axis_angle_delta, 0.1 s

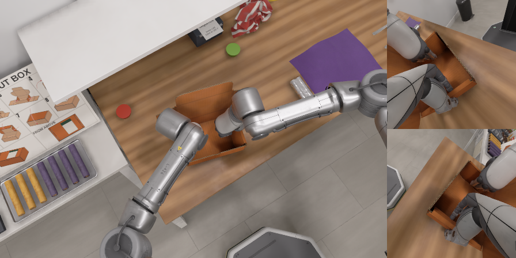R 617 -97 35, -3 -43 -90, 24 87 -42, 14, tips 16 31 133, 16 76 135, 7 47 73, -11 45 65. L 668 84 36, 18 36 -92, 22 89 39, 0, tips 16 -38 134, 18 -59 134, 7 -48 68, -11 -46 61. Base. Camera 362 193 1136, 29 -14 -95, -53 -85 -3

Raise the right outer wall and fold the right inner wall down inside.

right position: 0.0 -0.1 -0.6; rotation: -0.97 0.23 -0.02 2.3; gripper: 0.1; thumb: 0.1 1.9 -0.5; index: 0.2 -1.7 -0.4; middle: 0.0 0.0 -0.1; ring: 0.0 0.0 0.0
left position: 0.1 0.1 -0.3; rotation: 0.98 -0.17 0.05 2.2; thumb: -0.2 -2.9 -1.1; index: 0.7 3.5 -2.1; middle: 0.0 0.0 0.0; ring: 0.0 0.0 0.0
base: 0.0 0.0 0.0
